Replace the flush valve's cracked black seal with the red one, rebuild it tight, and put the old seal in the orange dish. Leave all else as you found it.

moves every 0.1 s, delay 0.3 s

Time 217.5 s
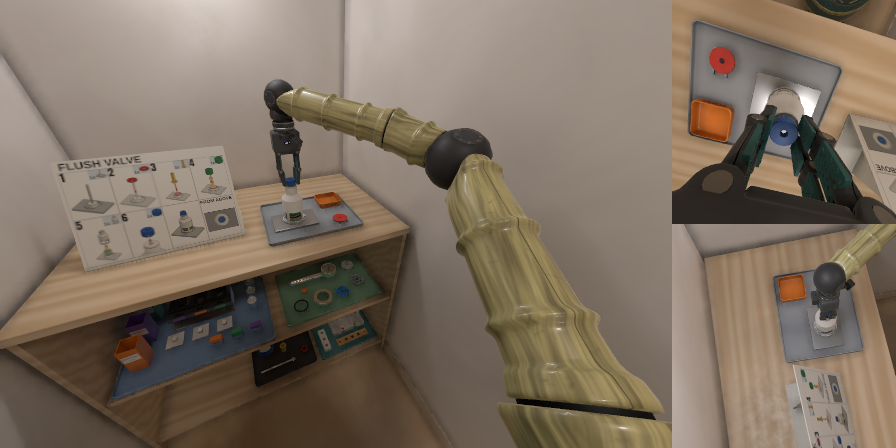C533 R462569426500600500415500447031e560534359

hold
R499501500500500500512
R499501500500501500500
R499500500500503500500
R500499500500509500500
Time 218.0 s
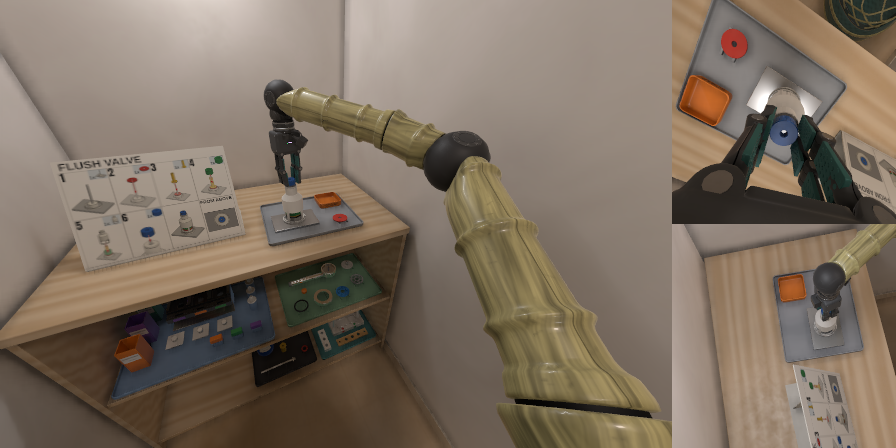C533 R462569426500600500420500439031e559535359

R500498500501525500500
R500499500501542500500
R500499499500550500500
R500500499500552500500
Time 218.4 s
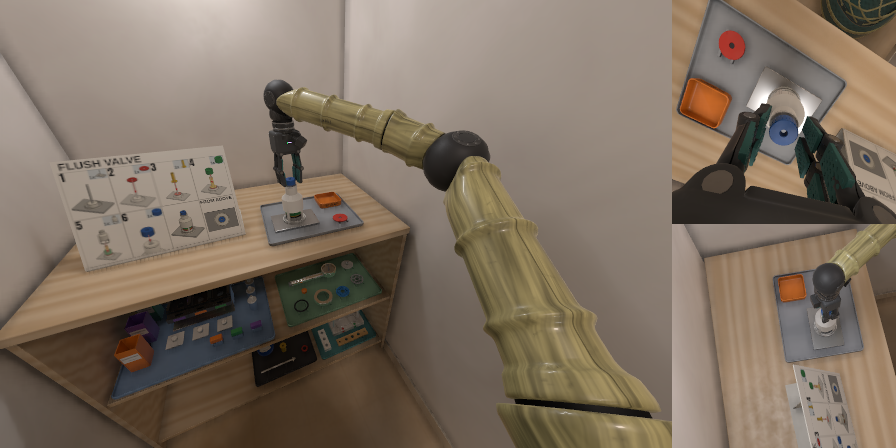C533 R462569426500600500414500449044e559534359

R500500500500552500500
R500500500500552500500
R500500500500552501500
R500500500500552501500
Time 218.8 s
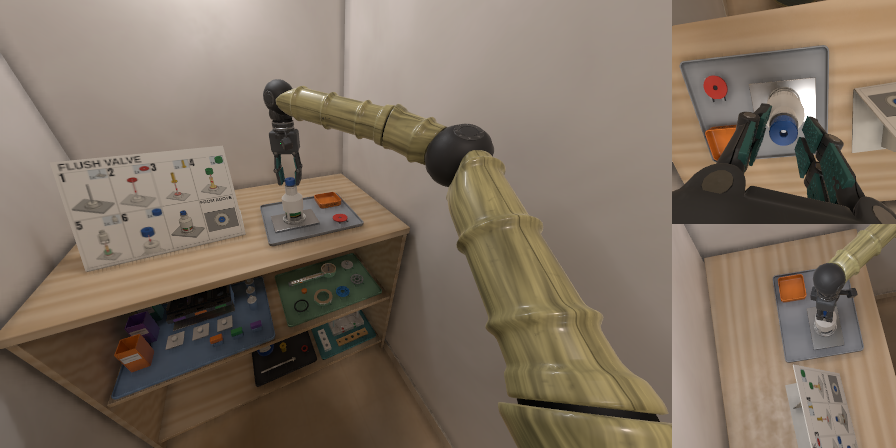C533 R462569426501600500402501520044e559530357

R500499499500552500500
R499499499500552500500
R499500500500552500500
R500500500500552500500
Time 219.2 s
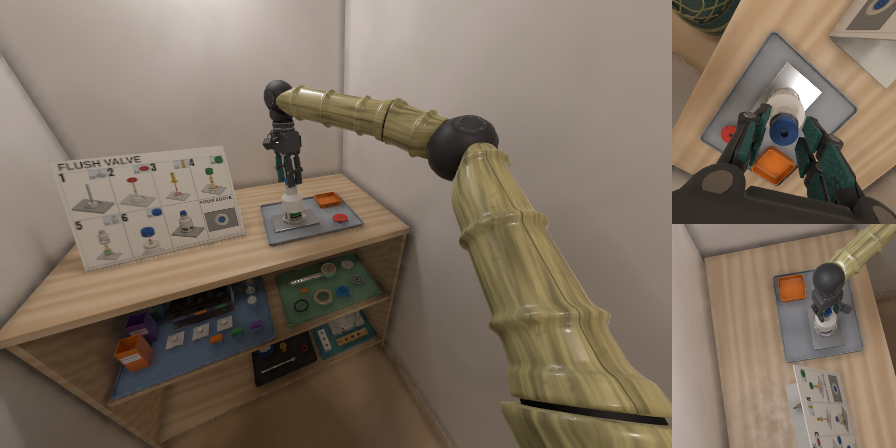C533 R462569426500600500445500583044e558526356

R500499499501552500500
R500500499501552500500
R500499500500552501500e497485492
R500500500500552501500
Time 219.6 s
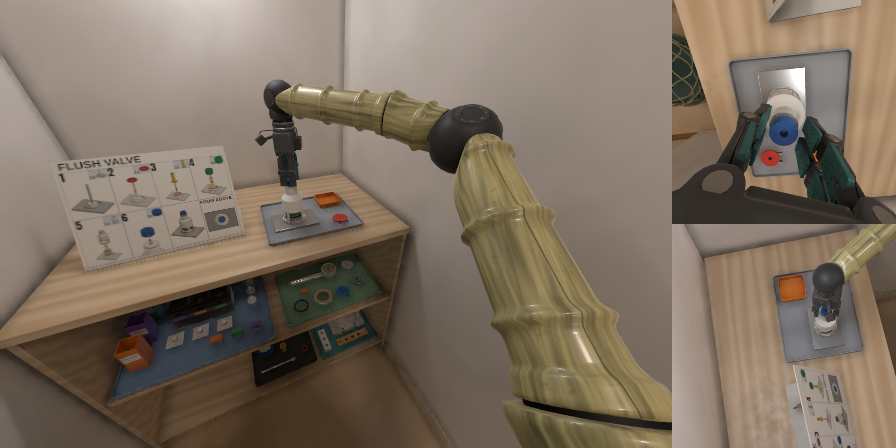C533 R462569426500600499519501598044e557521353

R500499500500552500500
R500499499500552500500
R500499500500552500500
R500499500501552500500
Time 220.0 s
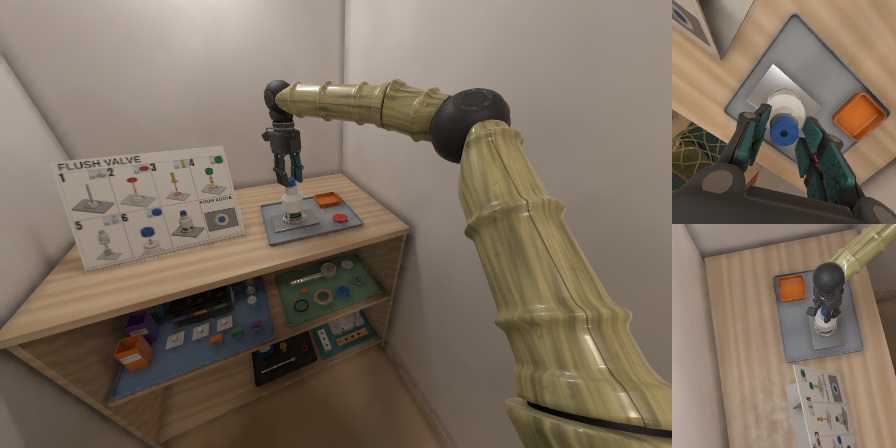C533 R462569426500600500582500557044e555515350

R500500500501552500500
R500500499500552500500
R500500500500552500500
R500499500500552500500
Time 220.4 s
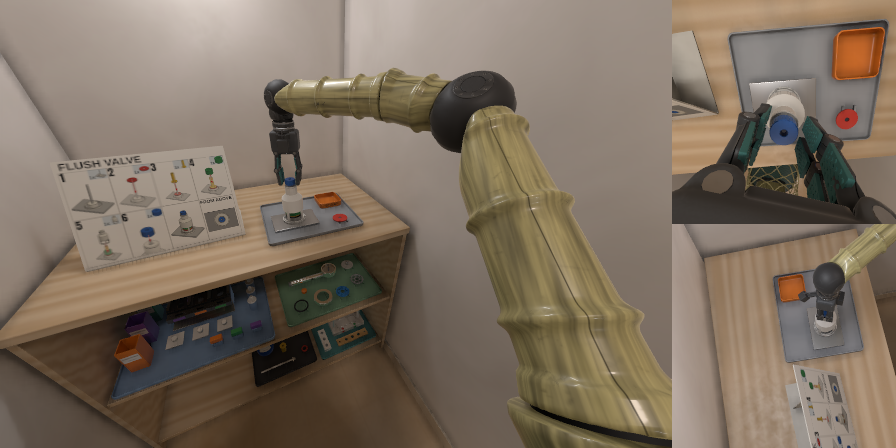C533 R462569426500600500598500482044e553510347

R499499499500551500500
R500499500501552500500
R500499500501552500500e487484487
R500499499500552500500
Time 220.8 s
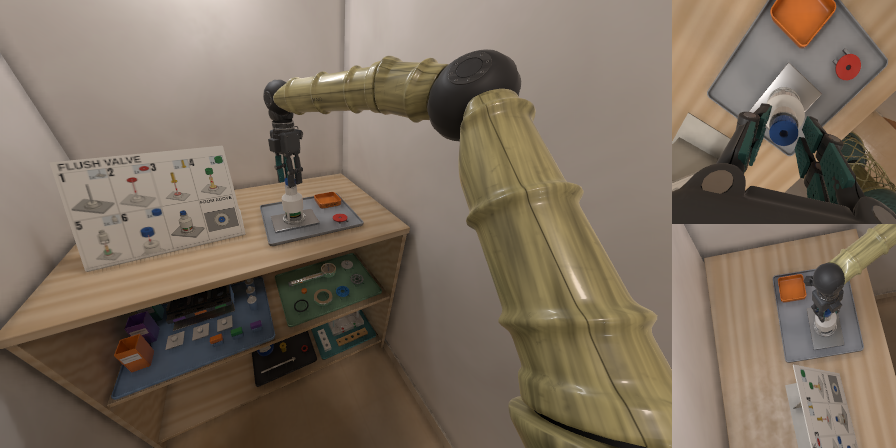C533 R462569426500600500558500419044e549504343

R500499500500552500500
R500500500500549500500
R500500500500531500500
hold
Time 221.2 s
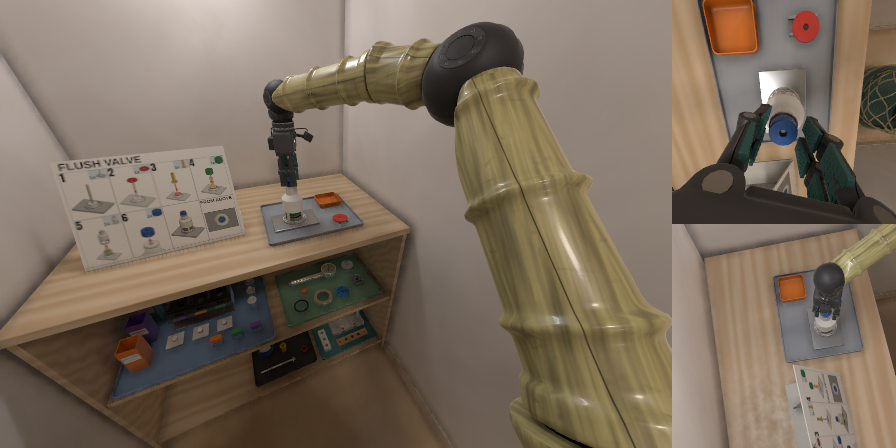C533 R462569426500600500484500401044e543499338

hold
hold
R500500499501500500483
hold
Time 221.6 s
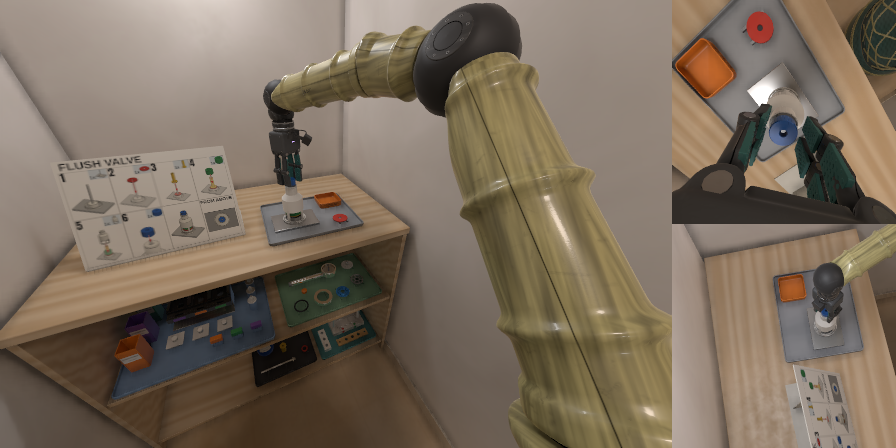C533 R462569426500600500449500414044e541497336

R500499500500500500500
hold
R500500500500496500500
R500500500500478500493
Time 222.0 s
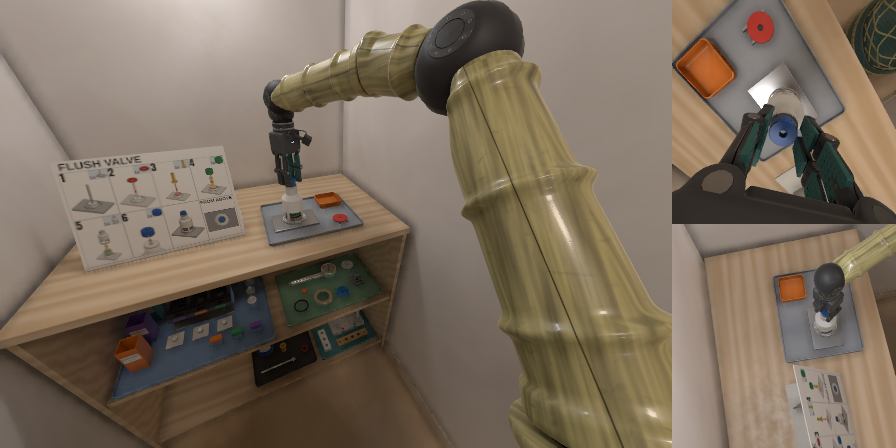C533 R462569426500600501449501414031e541497336

R500501500500459500504
R500501500499449500500
R499501500499447500500
R499501499500447500500
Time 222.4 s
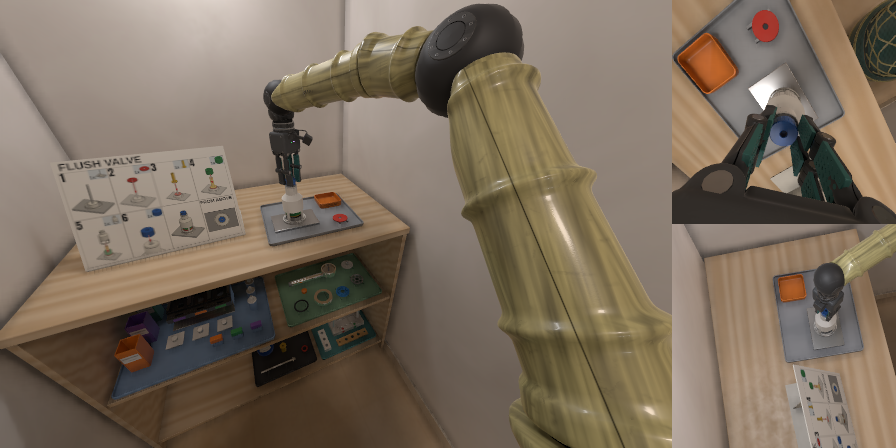C533 R462569426500600500469501405031e544499338

R499501499500447500500
R499501499499447500500
R499501499499447500500e509513509
R499501499499447500500
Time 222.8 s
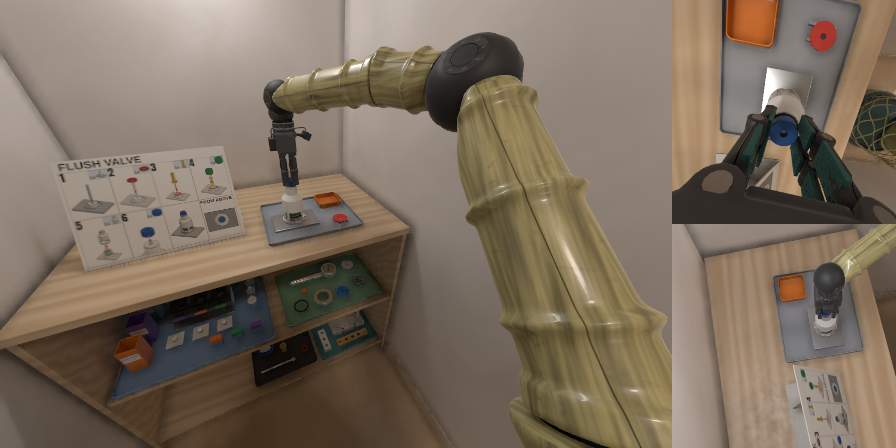C533 R462569426500600501537501407031e548503342

R499501499499448500500
R500501499499447499500
R500501499499447499500
R500501499499448500500
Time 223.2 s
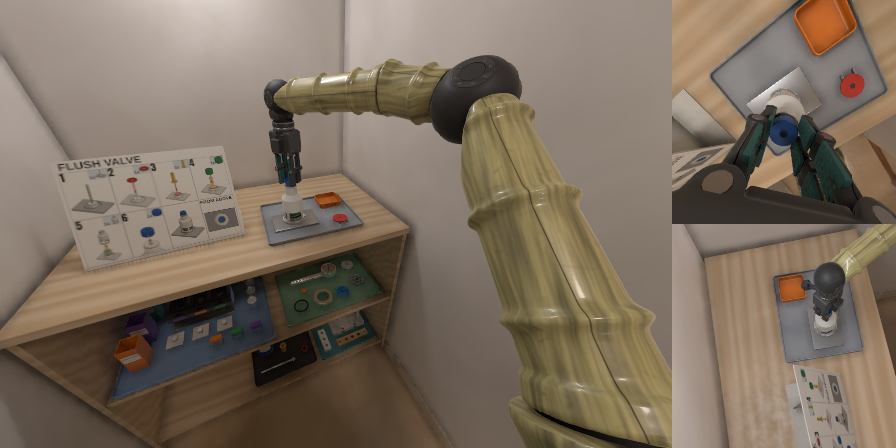C533 R462569426500600501595501469031e553510347

R500501499500447500500
R500501499500447499500
R500501499500447499500
R500501499500447499500
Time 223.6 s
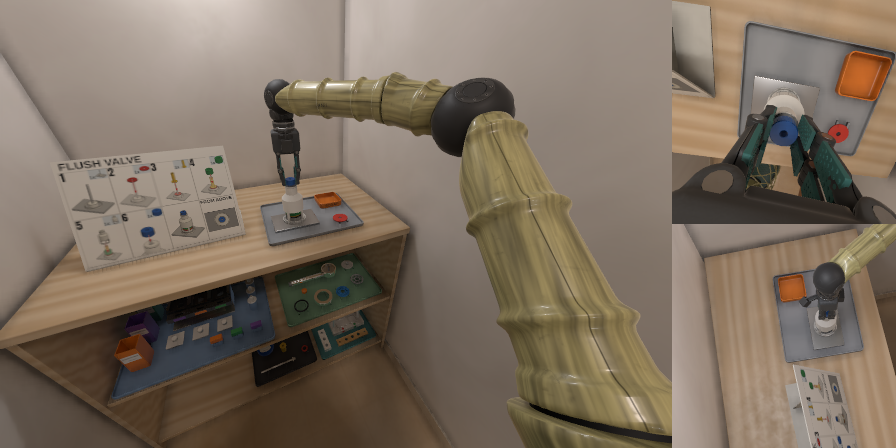C533 R462569426499600500589500545031e556516351

R500501499500447499500
R500501499500447499500
R500501500500447499500
R500501500499447500500
